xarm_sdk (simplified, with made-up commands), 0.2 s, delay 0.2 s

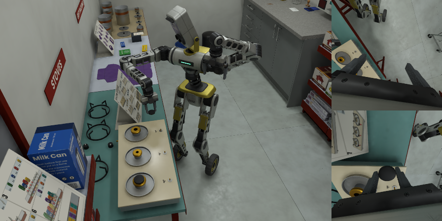R 432 -96 153, 7 10 -99, -83 56 0, 47. L 330 310 490, 0 0 -100, 0 100 0, 110. Base. Camera 1577 849 1285, -64 -46 -61, -54 84 -6
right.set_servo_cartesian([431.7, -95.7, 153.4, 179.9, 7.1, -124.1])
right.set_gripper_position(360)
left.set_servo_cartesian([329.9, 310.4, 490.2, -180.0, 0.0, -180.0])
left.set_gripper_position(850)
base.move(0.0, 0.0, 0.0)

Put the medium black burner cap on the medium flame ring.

right.set_servo_cartesian([519.2, -94.2, 200.1, 180.2, 7.1, -124.1])
right.set_gripper_position(283)
left.set_servo_cartesian([329.9, 310.5, 490.2, -180.0, 0.0, -180.0])
base.move(-0.1, 0.1, 0.0)
